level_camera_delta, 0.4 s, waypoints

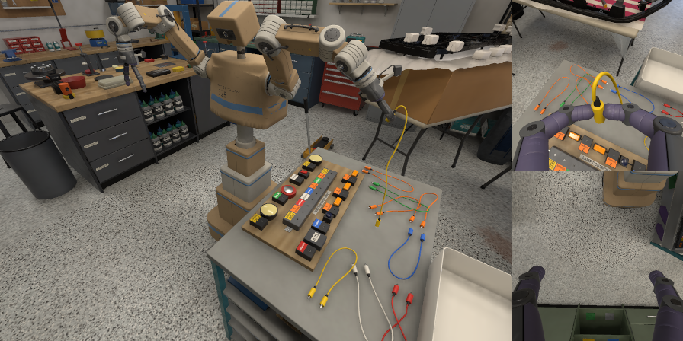R -556 327 1081, -1 100 -2, 78 0 -62, 126, tips 0 -74 146, 0 74 147. L 428 300 673, 69 71 -13, -18 -1 -98, 7, tips 0 13 130, 0 -11 130. Base. Camera 1551, 0 60 80, 100 0 0

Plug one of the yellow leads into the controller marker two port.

R500502499500500500500 L499501498500500500493t500490493i500515492 B438457484
